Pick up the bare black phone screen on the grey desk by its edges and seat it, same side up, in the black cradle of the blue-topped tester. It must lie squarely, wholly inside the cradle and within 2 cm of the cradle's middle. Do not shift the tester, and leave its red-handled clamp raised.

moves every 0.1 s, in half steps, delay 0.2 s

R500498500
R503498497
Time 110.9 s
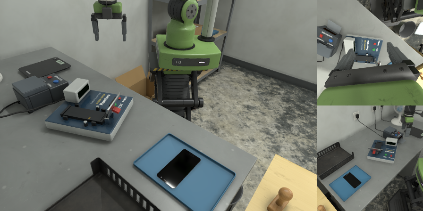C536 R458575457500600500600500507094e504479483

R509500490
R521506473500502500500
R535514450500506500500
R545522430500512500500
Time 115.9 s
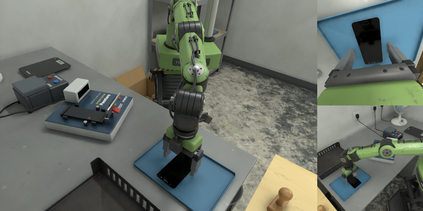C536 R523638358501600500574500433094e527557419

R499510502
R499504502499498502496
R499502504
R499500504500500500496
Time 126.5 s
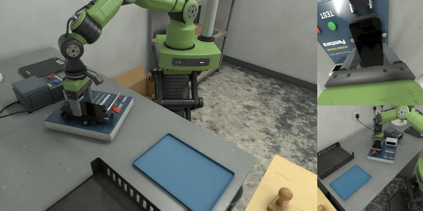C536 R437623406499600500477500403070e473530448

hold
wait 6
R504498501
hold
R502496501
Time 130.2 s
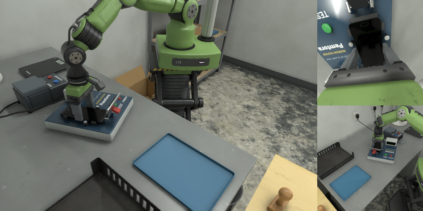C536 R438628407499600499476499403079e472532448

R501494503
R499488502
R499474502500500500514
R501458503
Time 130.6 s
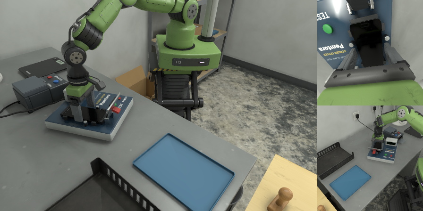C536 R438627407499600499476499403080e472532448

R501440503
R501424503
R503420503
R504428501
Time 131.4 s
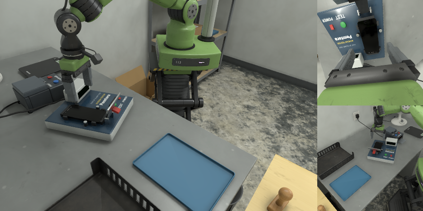C536 R438603407499600499476499403094e477517451

hold
R501496503
hold
hold
hold
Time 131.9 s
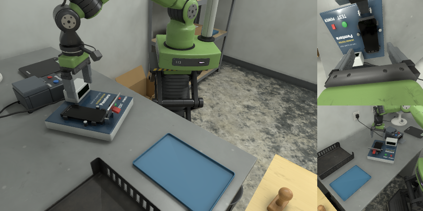C536 R438601407499600499476499403094e477517451

hold
hold
hold
hold
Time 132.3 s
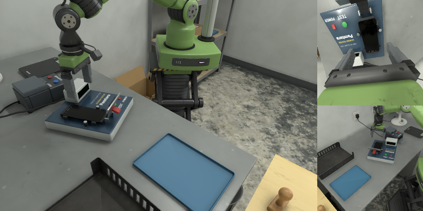C536 R438601407499600499476499403094e477517451

hold
hold
hold
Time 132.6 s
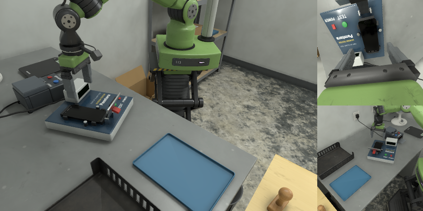C536 R438601407499600499476499403094e477517451

hold
hold
hold
hold
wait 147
done
